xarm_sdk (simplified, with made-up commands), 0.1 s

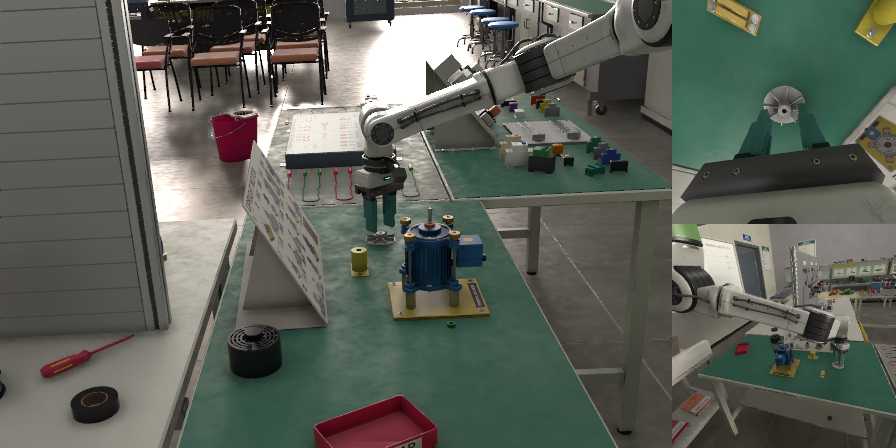R 741 -429 777, 1 0 -100, 82 57 0, 38. Base. Camera 839 1113 1369, 0 -93 -36, -100 2 -5
arm.set_servo_cartesian([741.3, -428.8, 776.6, 179.8, 0.4, 124.6])
arm.set_gripper_position(342)
base.move(0.0, 0.0, 0.0)

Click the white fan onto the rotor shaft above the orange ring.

arm.set_servo_cartesian([741.7, -427.9, 761.2, 179.9, 0.5, 124.6])
base.move(0.0, 0.1, 0.0)
